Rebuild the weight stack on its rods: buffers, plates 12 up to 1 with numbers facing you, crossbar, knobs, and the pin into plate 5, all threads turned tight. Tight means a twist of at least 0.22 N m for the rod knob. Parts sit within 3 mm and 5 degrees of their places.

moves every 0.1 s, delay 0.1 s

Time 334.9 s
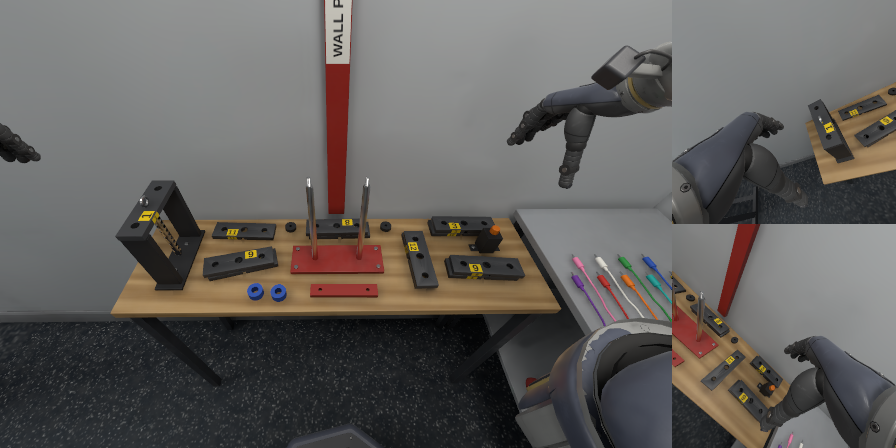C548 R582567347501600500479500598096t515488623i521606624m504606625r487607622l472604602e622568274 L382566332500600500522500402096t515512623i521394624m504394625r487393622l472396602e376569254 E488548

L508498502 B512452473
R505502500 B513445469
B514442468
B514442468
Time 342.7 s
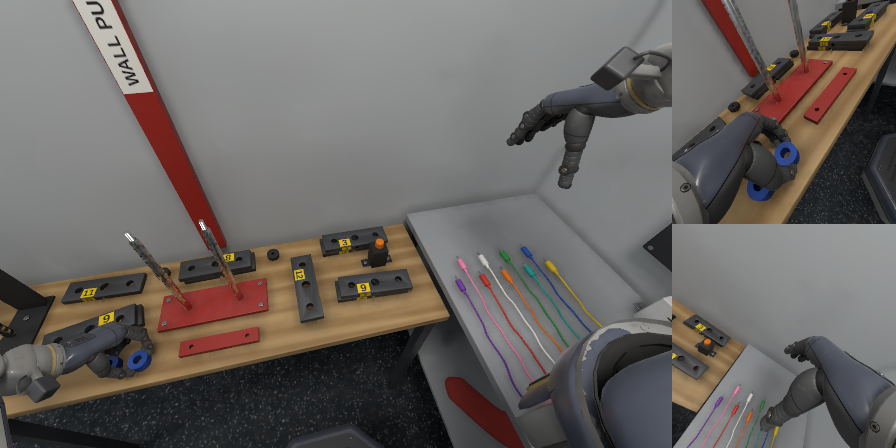C548 R581568346500600500479500598096t515488623i521606624m504606625r487607622l472604602e620568273 L395661298526596491469500405029t516474624i524430625m506429624r490460563l479461557e414628218 E488548

L501480500501499500500r500500497l500500498
L503468502501496500500r500500497l500500498e491496498
L506460504500492500500
L510455506499487500500r499499498l500499498
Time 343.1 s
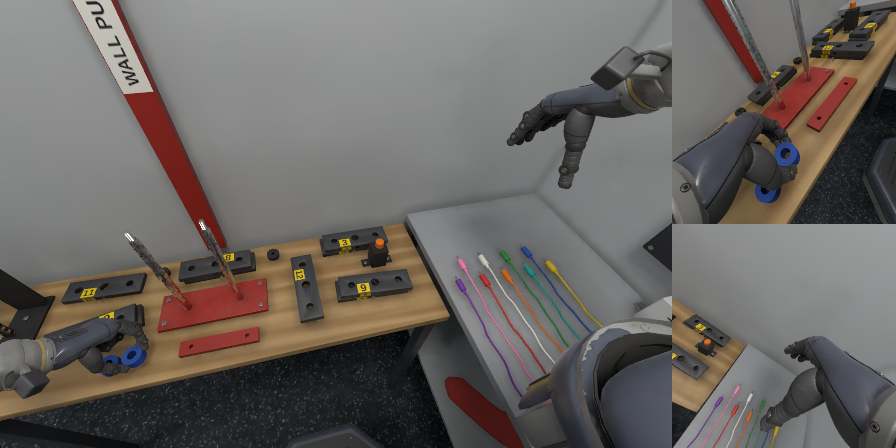C548 R581568346500600500479500598096t515488623i521606624m504606625r487607622l472604602e620568273 L396650299526596493473500404029t515475624i524431625m507430625r491460559l479460553e411626218 E488548

L513453509500484500500
L514453510500483499500
L514454509500482499500r500499499l500499499
L514454509500482500500e479487509
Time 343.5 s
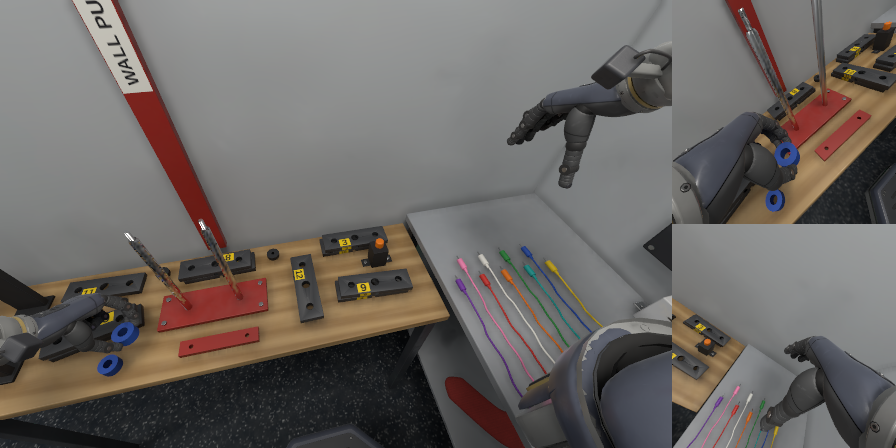C548 R581568346500600500479500598096t515488623i521606624m504606625r487607622l472604602e620567273 L400631303527596498494500400029t515475624i524431625m507430625r490459558l479459552e408625220 E488548

L513454509500483500500
L513454509500483499500r500499499
L514453510500482499500
L514453510499482499500e463464531
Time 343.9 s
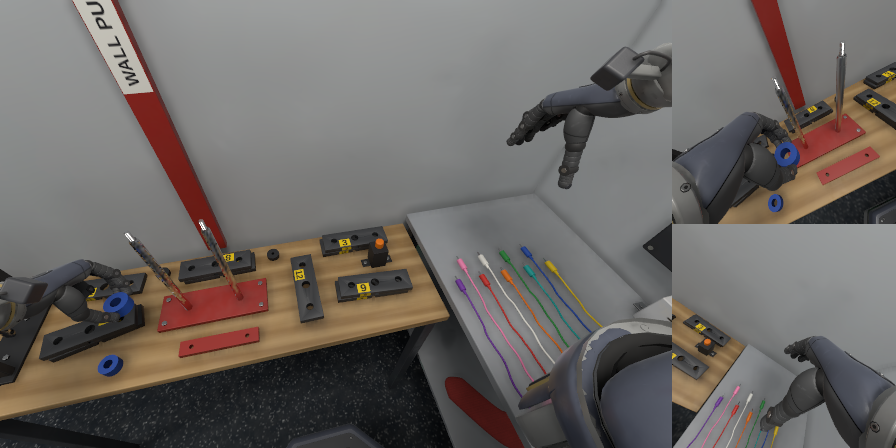C548 R581568346500600500479500598096t515488623i521606624m504606625r487607622l472604602e620568273 L406611307526596506521500402029t515475624i524431625m507430625r490458557l478458551e397619226 E488548

L512457512499482499500e460453528
L509462516500482499500e463446526
L506470522500483500500e470445525
L501479529500483500500e479448524
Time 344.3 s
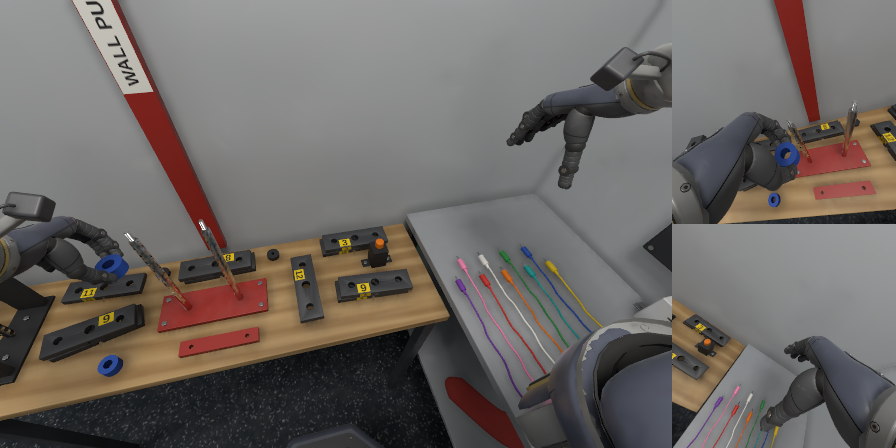C548 R581568346500600500479500598096t515488623i521606624m504606625r487607622l472604602e620568273 L412590315523596513550500413029t515475624i524431625m507430625r490458556l478458551e378592241 E488548

L497488530500485499500e488457520
L496495524501489499500e495473514
L496499514501493500500e499488509
L498500505
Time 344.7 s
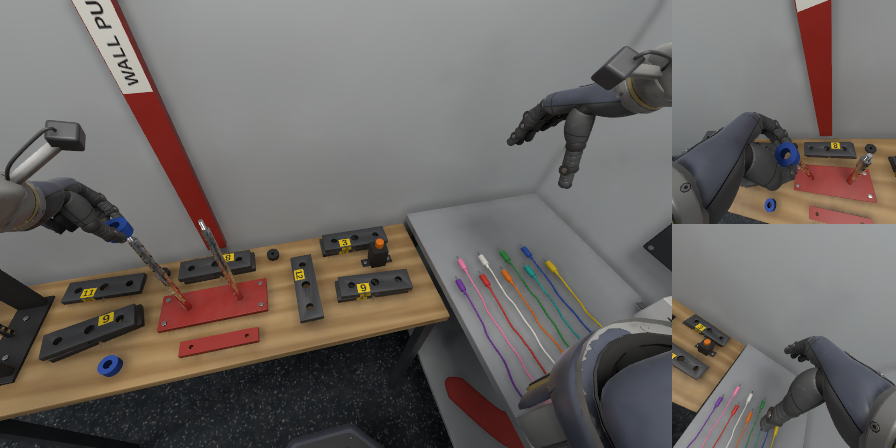C548 R581568346500600500479500598096t515488623i521606624m504606625r487607622l472604602e620568272 L411586326521596517565500424029t515475624i524431625m507430625r490458556l478458551e374580247 E488548

hold
hold
hold
hold
L500506499500500501500t501486497i499507499m499507498r500499499
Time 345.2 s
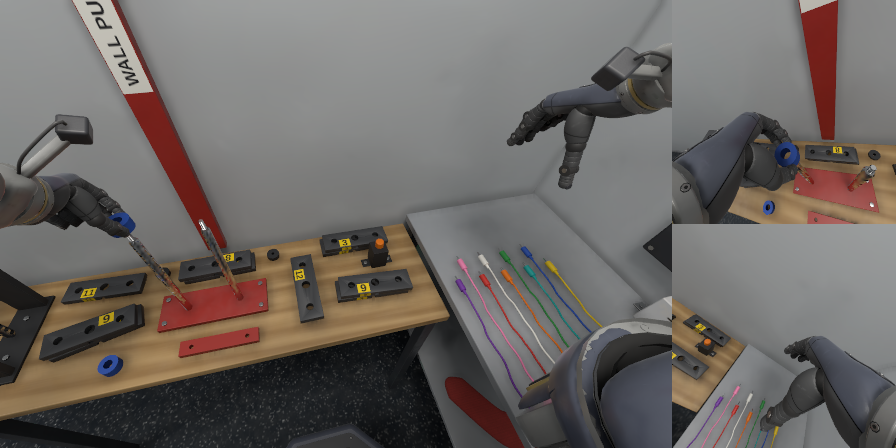C548 R581568346500600500479500598096t515488623i521606624m504606625r487607622l472604602e620568272 L411586328520596518567500426029t515475624i524431625m507430625r490458556l478458551e375579248 E488548

L501513499499500502500t501488497i499506499m499506498
L501517498499500502500t500489498
L501518498t500490498i499505499m500505499
L500518499t500491498
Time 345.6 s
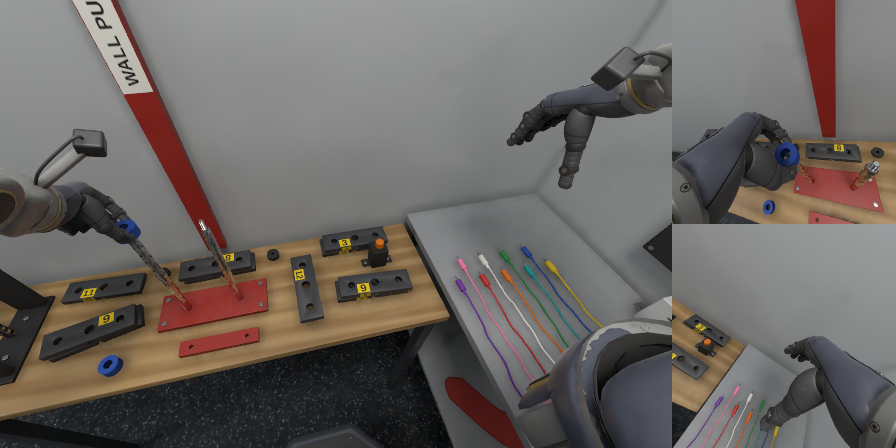C548 R581568346500600500479500598096t515488623i521606624m504606625r487607622l472604602e620568272 L411591328518597517567501426029t515475624i524431625m506430625r490457556l478458551e375582248 E488548

L499517499501500499500m500504499e502511491
L499514498504500497500t501492498
L499511497507500493500i500504499
L497507497509500490500
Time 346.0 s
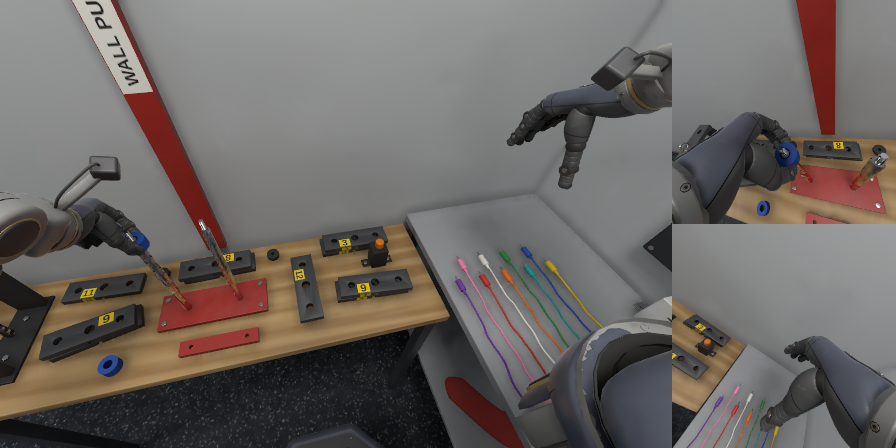C548 R581568346500600500479500598096t515488623i521606624m504606625r487607622l472604602e620568272 L411598328520596519567501425030t515476624i524431625m506430625r490457556l478458551e376588243 E488548

L497506497511500488500
L498514497509500490500
L499526497506500493500t500492499i499504499e520530474
L499539498t499493499e523530475
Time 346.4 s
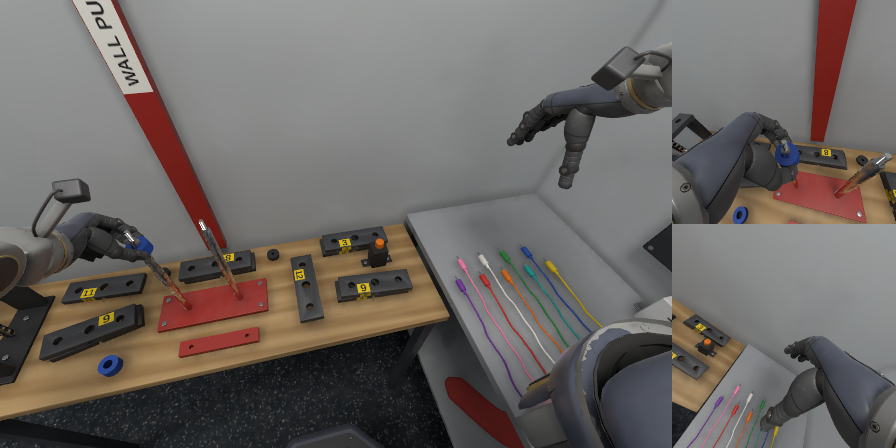C548 R581568346500600500479500598096t515488623i521606624m504606625r487607622l472604602e620568273 L411603328535588532567501426030t516475624i524430625m506430625r490457556l478458551e382602231 E488548

L499549499e527530477
L500553499e529528478
L500553498e529525479
L500552498e528521481
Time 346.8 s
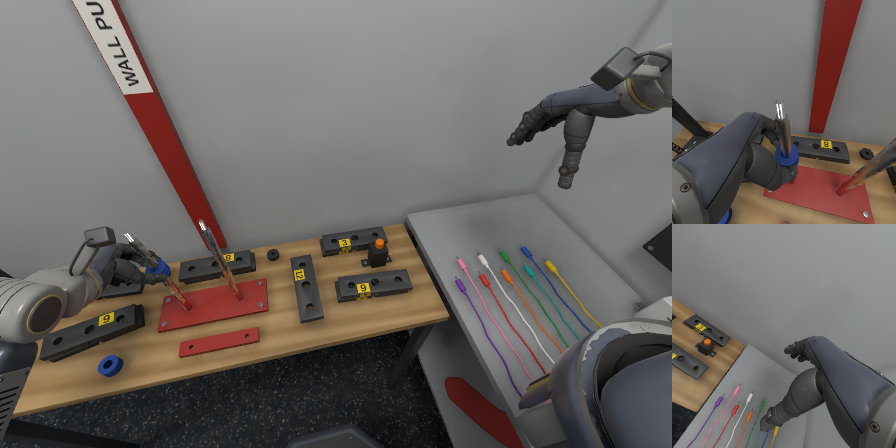C548 R581568346500600500479500598096t515488623i521606624m504606625r487607622l472604602e620568273 L411626328537586534567501425030t515476624i524430625m506430625r490457556l478458551e397617219 E488548

L499551499e526517484
L499549499e523513487
L499545498e518509490
L499534498e512505493
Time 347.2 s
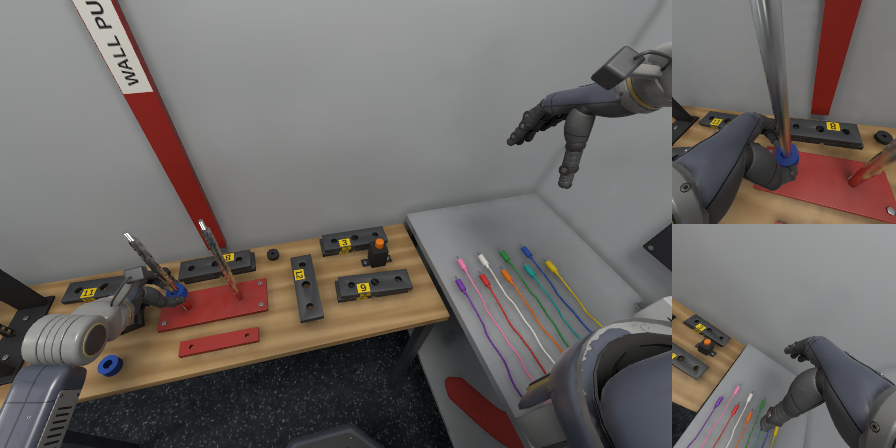C548 R581568346500600500479500598096t515488623i521606624m504606625r487607622l472604602e620568273 L411645328537586534566501425030t515476624i524431625m506430625r490457556l478458551e405622214 E488548

L499522498e507503496
L499515498e504502498
L499511499e502501499
Le501500499
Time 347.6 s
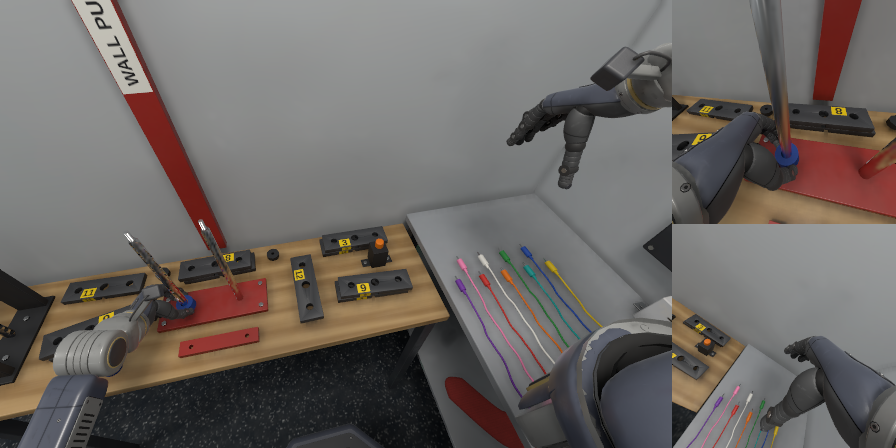C548 R581568346500600500479500598096t515488623i521606624m504606625r487607622l472604602e620568273 L411657328537586534566501425030t515476624i524431625m506431625r490457556l478458551e409624212 E488548

L500503498
hold
hold
hold
Lt499494499i499503500m500502500
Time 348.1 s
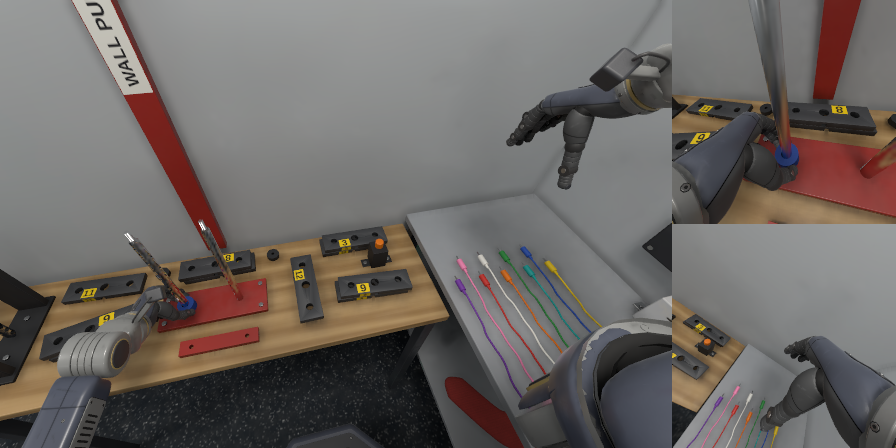C548 R581568346500600500479500598096t515488623i521606624m504606625r487607622l472604602e620568273 L411657328537586535566502425030t515476624i524431625m506431624r490457556l478458551e409624212 E488548

Lt500498500i500501500m500501500
Lt500501500i500499500m500499500
Lt500502500i500498500m500498500
Lt500503500i500497500m500496501
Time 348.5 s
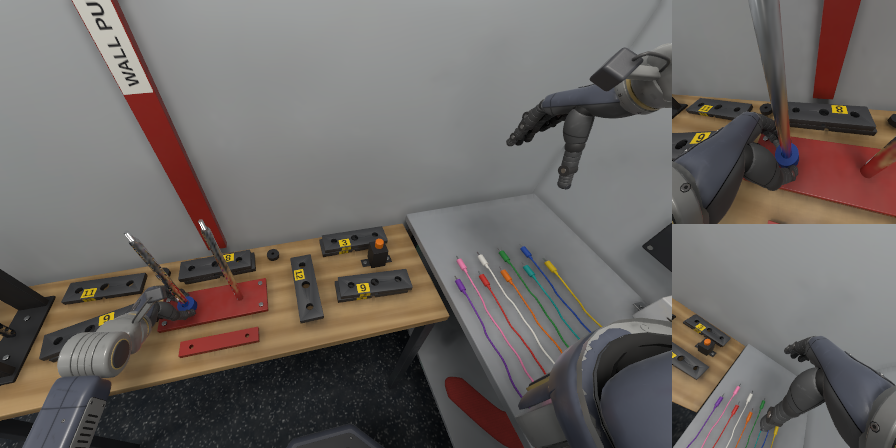C548 R581568346500600500479500598096t515488623i521606624m504606625r487607622l472604602e620568273 L411658328537586535566502425033t515478625i524429626m506430623r490457556l478458551e409624212 E488548

Lt500504500i500496500m500495501
Lt500507500i500493500m500490502r500502504l501502502
L499502499m499488502r500501503l501503503
Lm499487503r500502506l500502505
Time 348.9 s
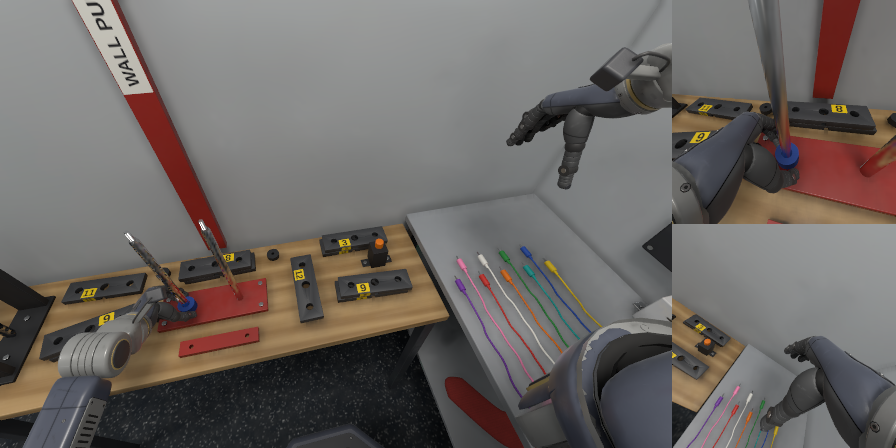C548 R581568346500600500479500598096t515488623i521606624m504606625r487607622l472604602e620568273 L411658328537586535566502425045t515484625i524422626m507426623r490459558l479460553e409624212 E488548

Lm499488503
L498501499m499488503l500500503
L497494498r500500502
L495484496m499491502r500500502l501500502
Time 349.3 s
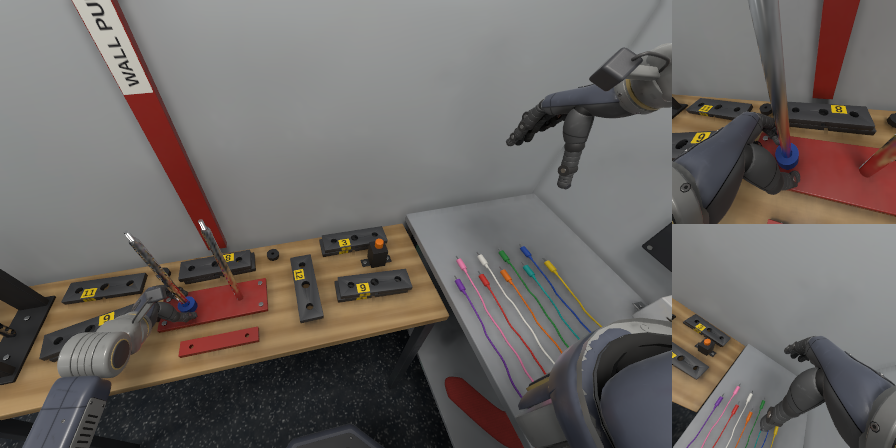C548 R581568347500600500479500598096t515488623i521606624m504606625r487607622l472604602e620568273 L411657328537586534566502425050t515485625i524421626m506418625r490460563l478461557e409624212 E488548

L489476490500501499500m500501500r500500502
L482475482501503499500m501507499r500500502l500500502
L478484478501509499500m501508499
L477495478500515499500
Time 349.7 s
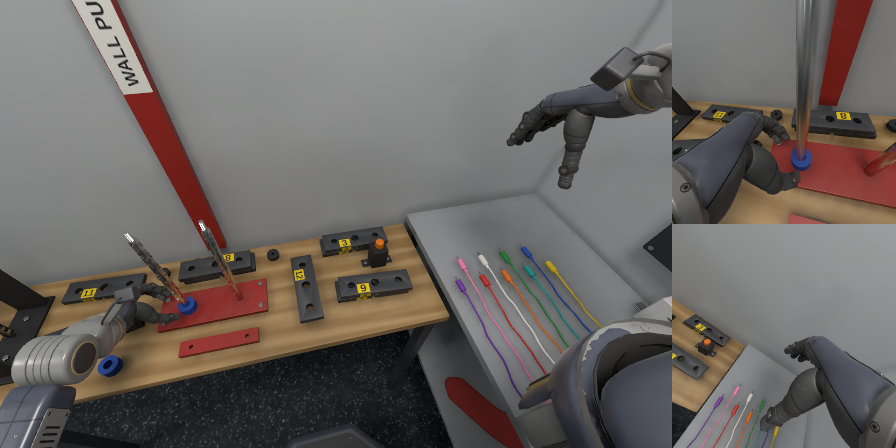C548 R581568346500600500479500598096t515488623i521606624m504606625r487607622l472604602e620568273 L405648322539586533564501423051t515486625i524421626m506417626r490460565l479461559e405620208 E488548

L477502478500517499500
L478503479500517499500m500501500
L479503479500517499500
L480502479501518499500
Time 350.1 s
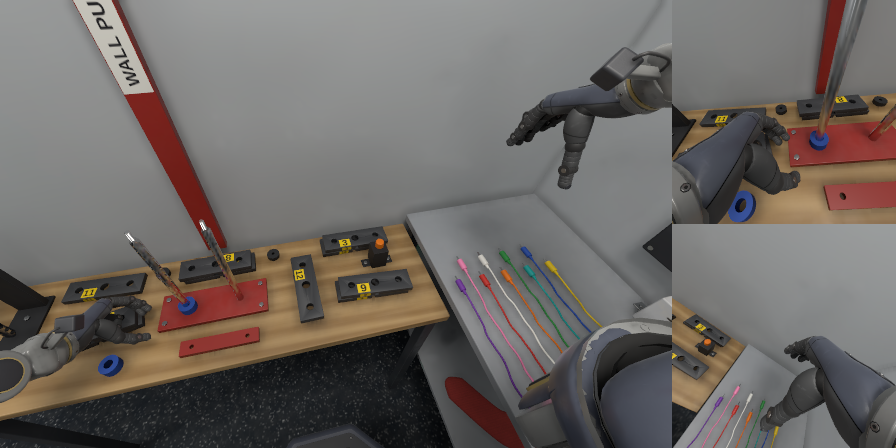C548 R581568346500600500479500598096t515488623i521606624m504606625r487607622l472604602e620568273 L395649312547586521542500409049t515486625i524421626m506421626r490460565l478461560e393606200 E488548

L481502480501518499500
L481503480501518500500
L480503480500518500500
L481503480500518499500e489493510
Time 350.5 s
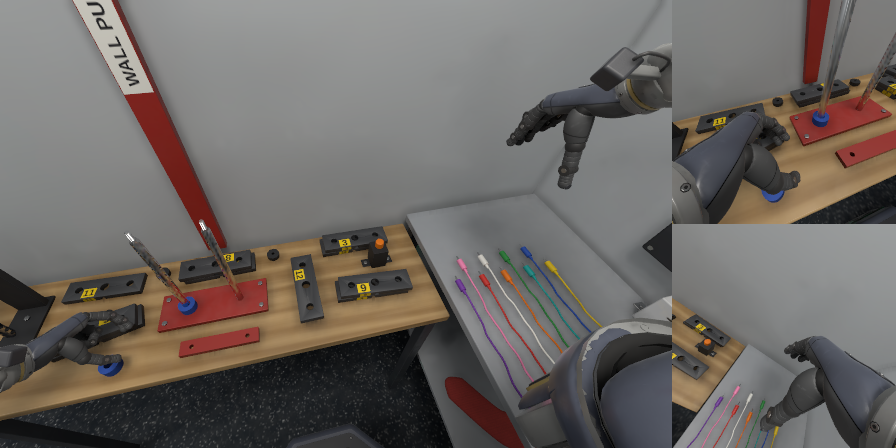C548 R581568346500600500479500598096t515488623i521606624m504606625r487607622l472604602e620568273 L387651303551585508516500401049t515486625i524421626m506421626r490460566l478461560e391603200 E488548

L484502482501515499500e489492510
L487502486500512500500
L493501492500507500500
hold
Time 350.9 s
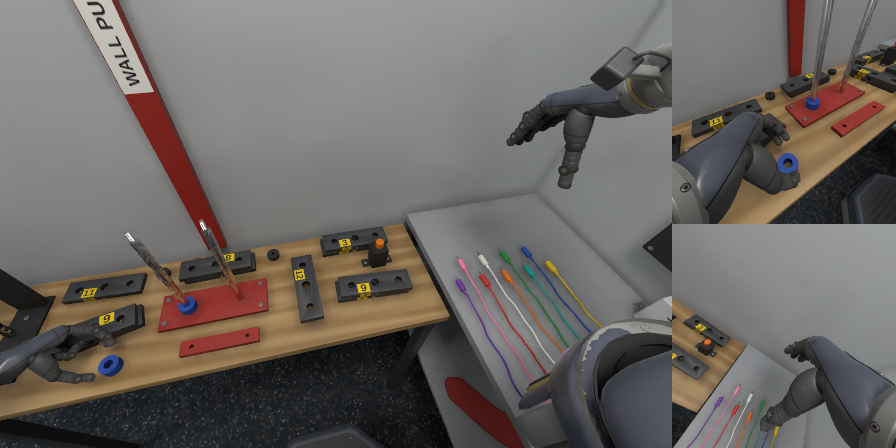C548 R581568346500600500479500598096t515488623i521606624m504606625r487607622l472604602e620568273 L380652296553585497495500400049t515486625i524421626m506421626r490460566l478461560e387600204 E488548

hold
hold
hold
L501506499t500501500i500499500m500499500
L502512500
